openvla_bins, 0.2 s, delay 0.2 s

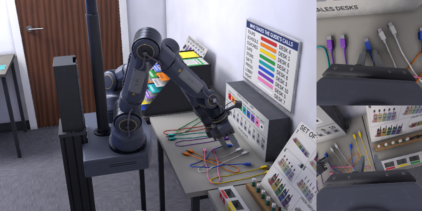R 301 146 1490, 53 77 37, 5 40 -91, 28. L 317 189 1822, 51 78 36, 3 40 -92, 20. Base. Camera 938, -3 -91 -40

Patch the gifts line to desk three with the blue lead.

128 128 128 128 128 128 64 130 123 126 130 129 126 64 128 128 128
